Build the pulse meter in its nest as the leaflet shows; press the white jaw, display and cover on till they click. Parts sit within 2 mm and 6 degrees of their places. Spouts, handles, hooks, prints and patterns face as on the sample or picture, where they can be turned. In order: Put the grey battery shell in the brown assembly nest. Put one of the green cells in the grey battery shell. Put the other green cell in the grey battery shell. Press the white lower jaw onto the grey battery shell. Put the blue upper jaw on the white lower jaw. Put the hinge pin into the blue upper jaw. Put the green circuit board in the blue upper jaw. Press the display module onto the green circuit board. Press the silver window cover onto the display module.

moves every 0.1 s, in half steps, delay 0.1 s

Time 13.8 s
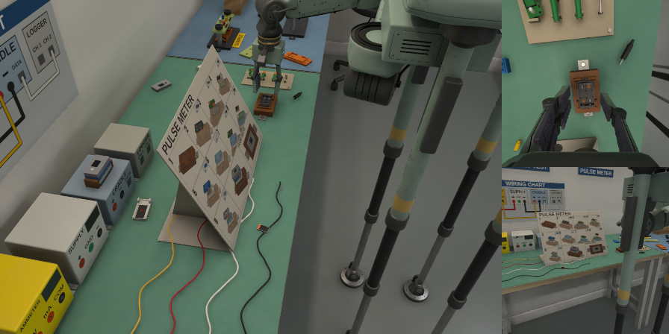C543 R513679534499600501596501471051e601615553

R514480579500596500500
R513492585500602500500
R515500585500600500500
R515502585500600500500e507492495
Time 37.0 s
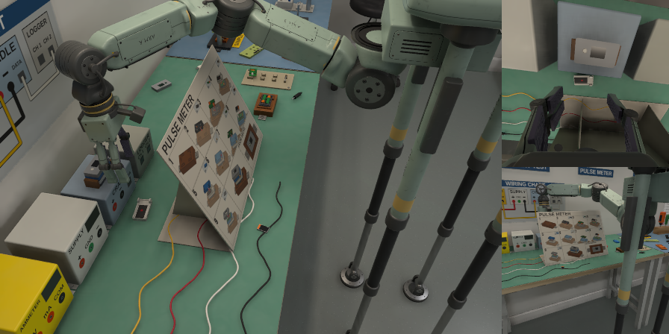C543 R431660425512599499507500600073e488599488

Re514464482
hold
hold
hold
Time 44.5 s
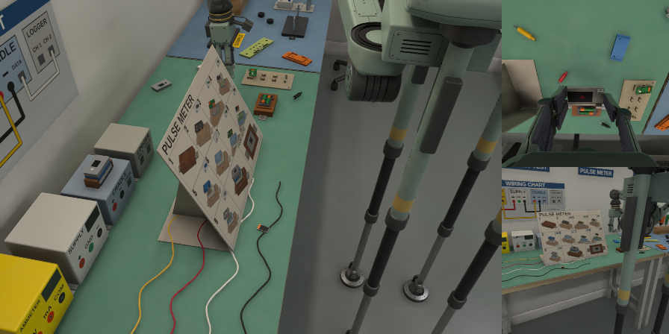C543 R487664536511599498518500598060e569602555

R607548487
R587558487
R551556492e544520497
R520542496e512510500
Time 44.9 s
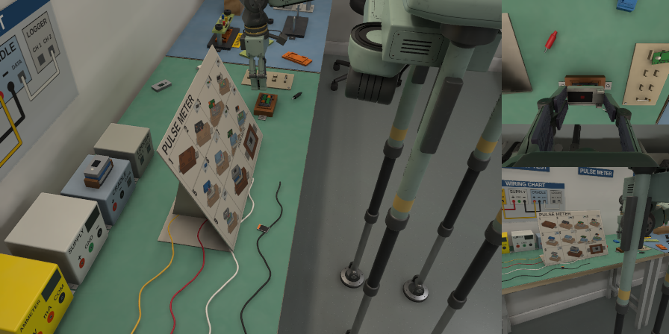C543 R510674533511599498520500598060e591606554

R504524500
hold
hold
hold
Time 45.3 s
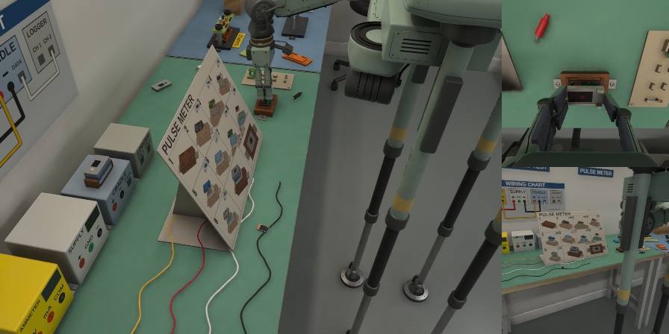C543 R513680533512599497520500598060e593608554

hold
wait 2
R500514498
R502528498
R502532498500498500500
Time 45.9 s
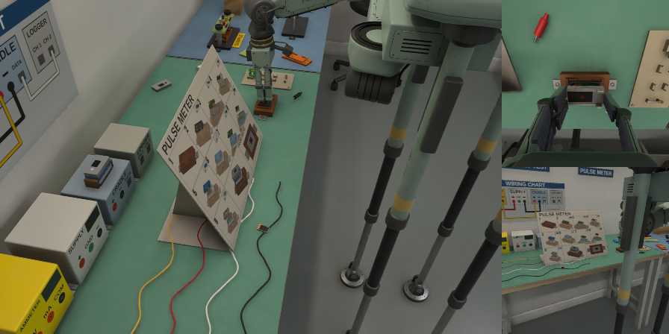C543 R513681532512599497520500598060e593608554

R500528498
R500524498
R500522500
R500522500
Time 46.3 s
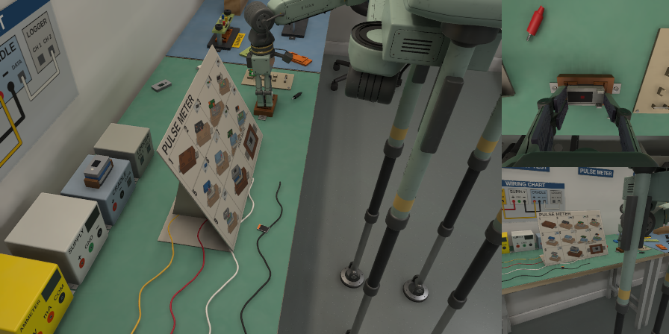C543 R513685532512599498519500598060e592611555

hold
hold
R500510500
R500502500
R500500500
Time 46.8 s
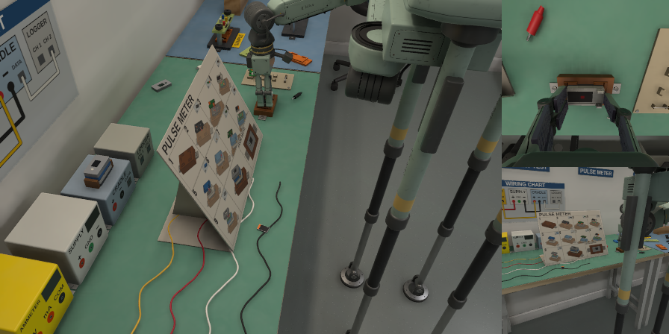C543 R513685532512599498519500598060e592611555

hold
hold
R500500500500500500510
R500500500500500500509
hold
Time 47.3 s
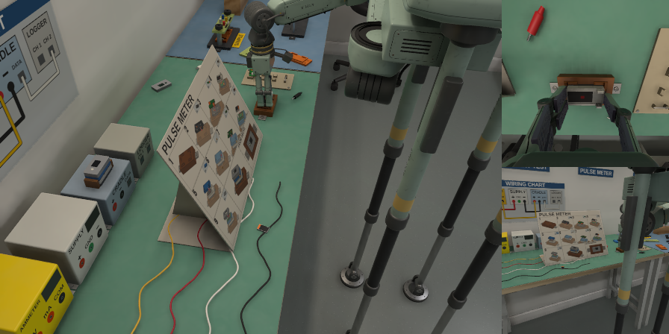C543 R513685532512599498519500598060e592611555

hold
R500492502
R498478502
R487460510
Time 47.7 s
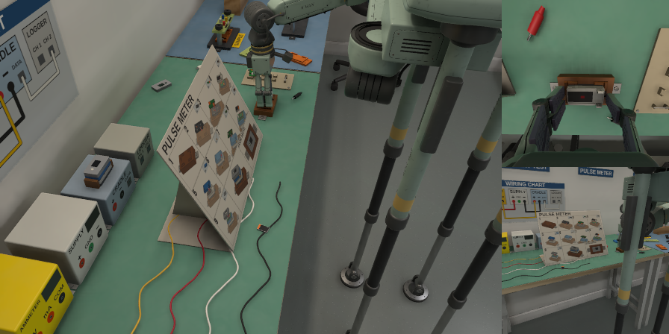C543 R513685532512599498519500598069e592610555

R465446523500504502500
R437452540500506504500
R412468557503510506500
R399488565503512508500
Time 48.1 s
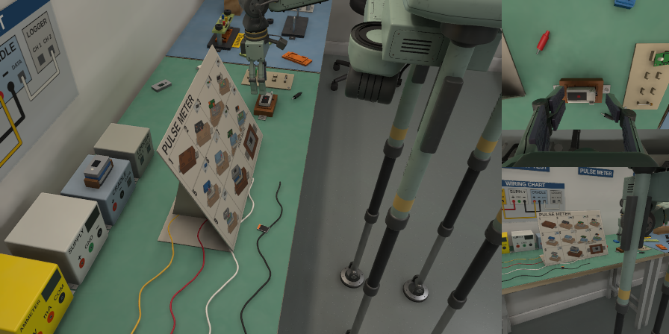C543 R506675537510599498521500598069e588607555

R398496567503512508500
R394502570503512510500
R398508567503512510500
R403522563503512510500
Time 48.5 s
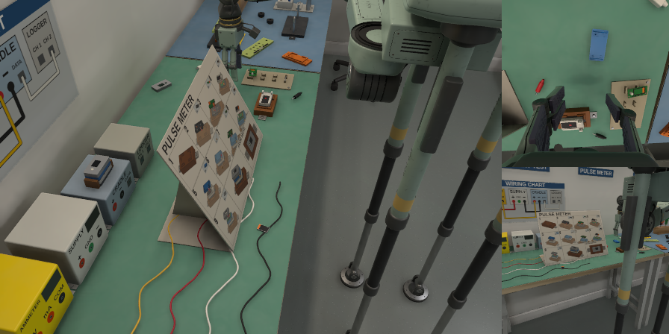C543 R485674550505600498529500596069e572609557

R422544552503510508500
R446554537503508506500
R474550519
R491532505
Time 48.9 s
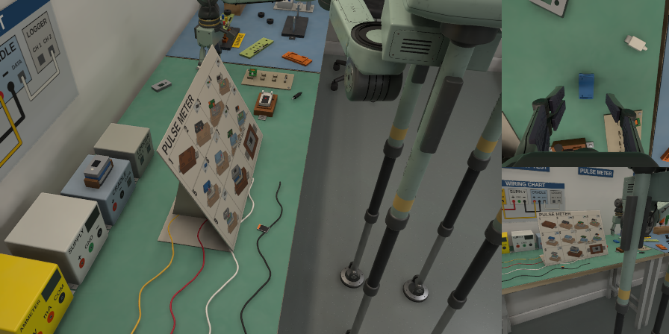C543 R470679561501600498536501593069e559615558

R500516500
hold
hold
hold
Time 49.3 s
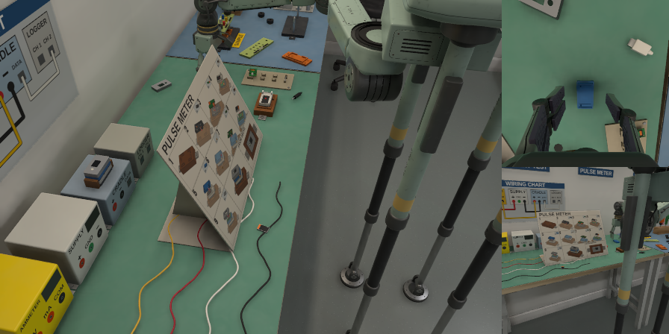C543 R468685562500600499537501593069e558618558

hold
hold
hold
R500498500502500500477
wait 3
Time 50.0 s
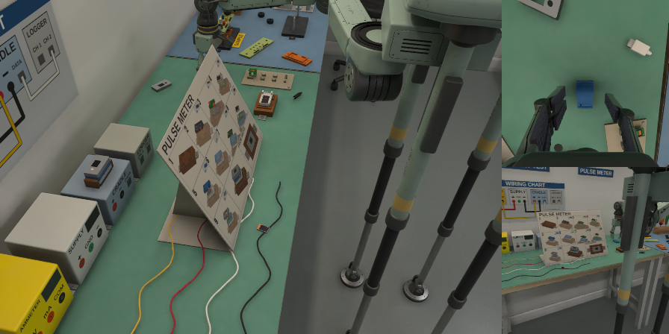C543 R468685562500600500537500593066e558617558

hold
hold
hold
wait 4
R500510500
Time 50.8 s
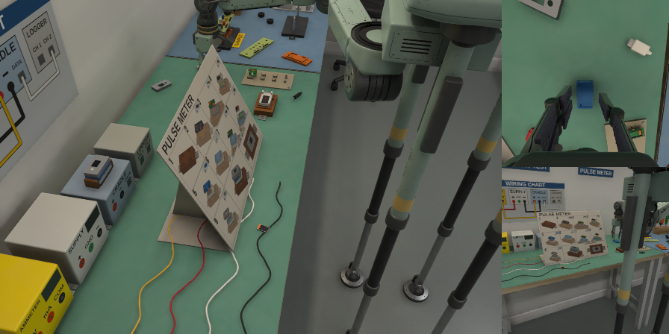C543 R468685562500600500537500593046e558617558

R500520498
R500530498
R500530500500498500500
R500526500
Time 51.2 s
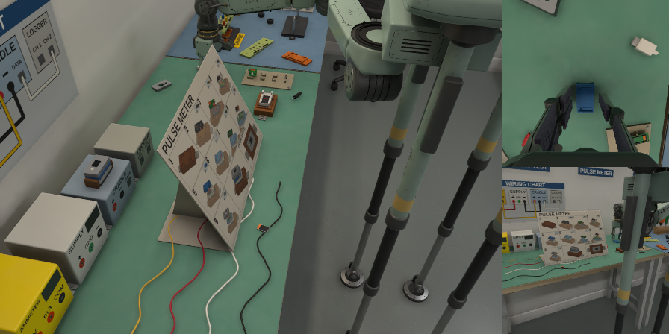C543 R468688562500600500537500593046e558619559

R500518500
hold
R500502500
R500500500
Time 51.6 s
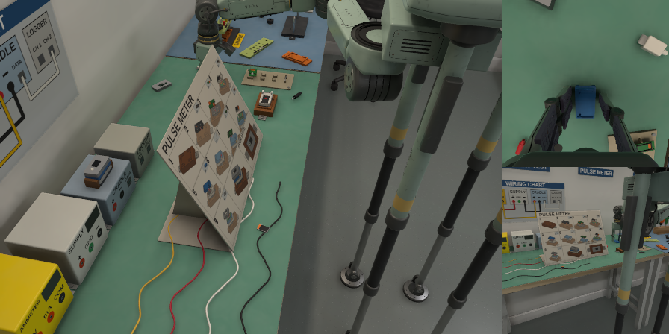C543 R468692562500600500536500593046e558621559

hold
R500500500500500500479
hold
hold
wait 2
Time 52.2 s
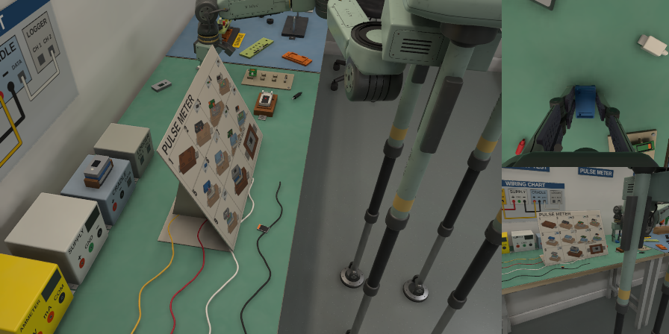C543 R468692562500600500536500593033e558621559

hold
R500498500
R500486500500500500490
R500470500500504500500
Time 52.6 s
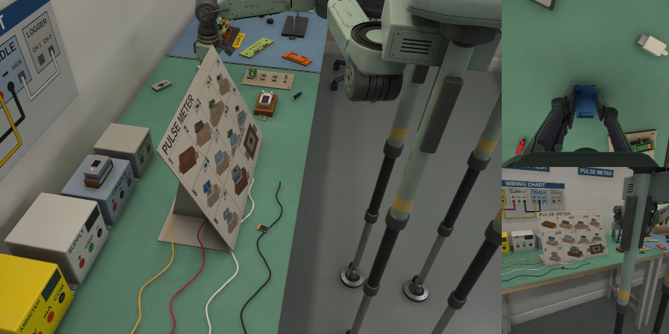C543 R468692562500600500536500593032e558621559

R504450498500526500500
R507438495500552500500
R513442490500576500500e513454492
R517454488498592500500e517456492
